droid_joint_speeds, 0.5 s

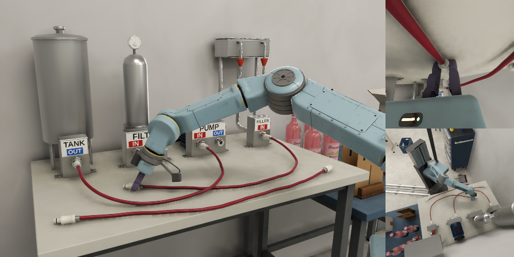R joints 30 67 53 70 -65 46 -12, 780 -19 16, 42 20 -88, -43 90 0, 17. Torso joints 500. Base. Camera 251 692 392, 43 -87 -23, -90 -44 0

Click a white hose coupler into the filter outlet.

[0.09, -0.20, -0.04, 0.02, 0.01, 0.08, 0.32, 1.00, 0.000, 0.000, 0.000, 0.000]
